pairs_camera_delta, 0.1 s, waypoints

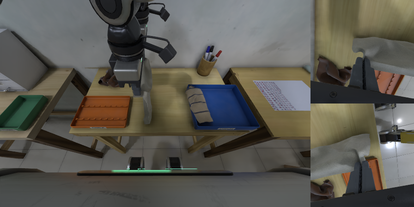R -56 -40 323, 0 56 83, -1 83 -56, 2. L -53 -191 424, -1 56 83, 0 83 -56, 2. Base. Head 0 56. Camera 446, 0 -56 -83

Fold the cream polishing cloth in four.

R: position x=+19 y=+4 z=+7 rotation rx=-0.2 ry=-1.3 rz=-2.3 grip=-2 | L: position x=+19 y=+5 z=+7 rotation rx=+0.1 ry=-1.1 rz=-1.9 grip=-2 | base forward=+0 left=+0 turn_left=+0.0 | head pan=-0.1 tilt=-0.1
